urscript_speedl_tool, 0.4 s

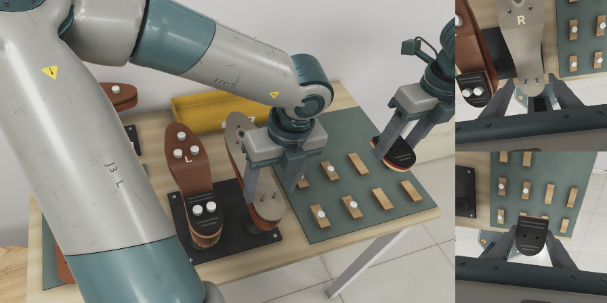R 388 525 449, 0 100 0, 95 0 31, 63. L 123 557 356, 0 100 -1, 95 0 31, 77. Base. Camera 736, 6 78 62, 100 -7 0

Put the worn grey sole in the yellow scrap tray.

speedl(in_tool([0.000, 0.000, 0.000, 0.00, 0.00, 0.00]), a=5) # right
rq_move(151) # right
speedl(in_tool([-0.001, 0.000, 0.034, 0.00, 0.00, 0.00]), a=5) # left
rq_move(101) # left
set_base([0.000, 0.000, 0.000])
